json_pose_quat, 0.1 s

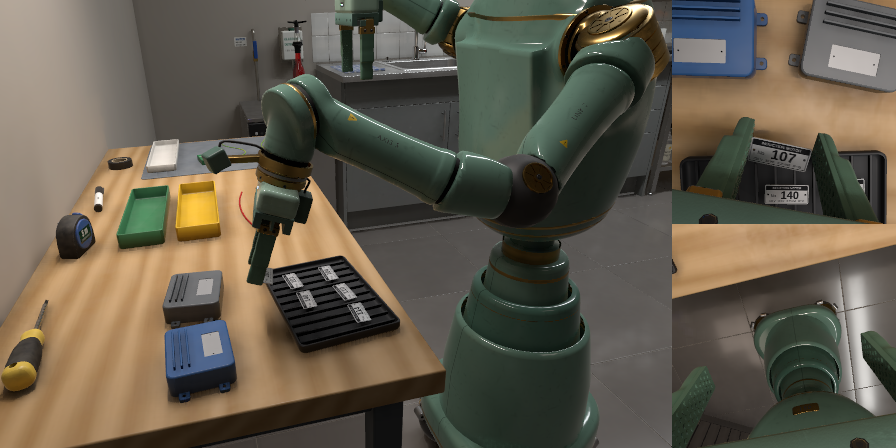R 412 -10 1139, 0 0 -100, 0 -100 0, 110. L 644 297 931, 32 -1 -95, -13 -99 -4, 44. Camera 682 895 1247, -22 -89 -40, -97 25 -3
{"right": {"position": [0.412, -0.010, 1.139], "rotation": [0.001, 1.000, 0.000, 0.000], "gripper": 0.110}, "left": {"position": [0.644, 0.297, 0.931], "rotation": [0.008, -0.984, 0.065, -0.164], "gripper": 0.044}}

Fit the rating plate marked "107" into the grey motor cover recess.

{"left": {"position": [0.688, 0.262, 0.933], "rotation": [0.011, -0.983, 0.067, -0.172], "gripper": 0.042}}
